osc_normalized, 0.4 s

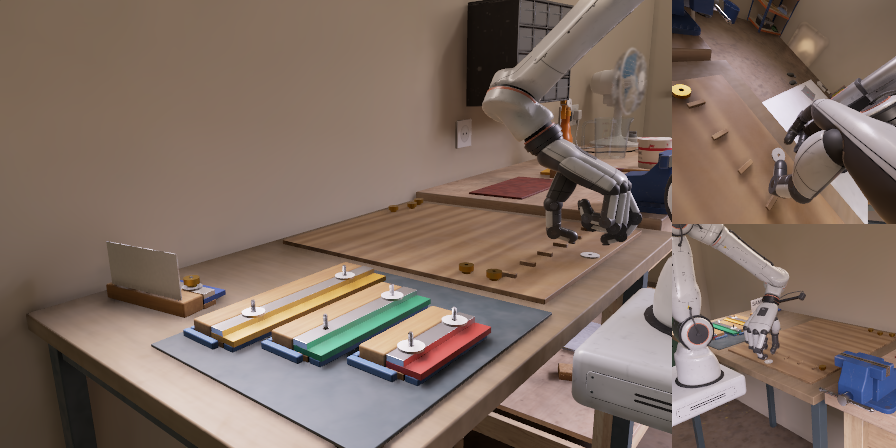R 290 -131 28, 0 0 -100, -94 -34 0, 19, tips 24 38 155, 24 95 156, 9 61 105, -14 57 94, -31 55 85. Camera -38 858 317, 67 -71 -24, -73 -68 -4

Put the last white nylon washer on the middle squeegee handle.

[-0.020, 0.002, -0.111, 0.005, -0.004, -0.007, 0.73, 0.000, 0.000, 0.000, 0.000, 0.000, 0.000, 0.000, 0.000, 0.000, 0.000, 0.000, 0.000, 0.000, 0.000, 0.000]
